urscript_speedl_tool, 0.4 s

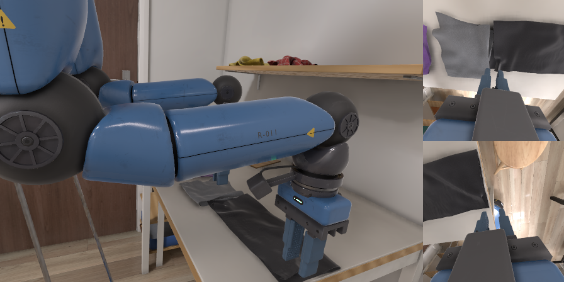R 162 266 328, 2 100 1, 42 0 -91, 26. L 44 254 598, 3 100 1, 37 0 -93, 16. Base. Camera 336, 2 25 97, 100 -8 0

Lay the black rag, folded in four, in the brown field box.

speedl(in_tool([-0.031, -0.065, -0.082, 0.01, 0.28, 0.00]), a=5) # right
rq_move(119) # right
speedl(in_tool([0.072, 0.005, -0.057, 0.00, -0.06, 0.57]), a=5) # left
rq_move(121) # left
set_base([0.000, 0.000, 0.000])
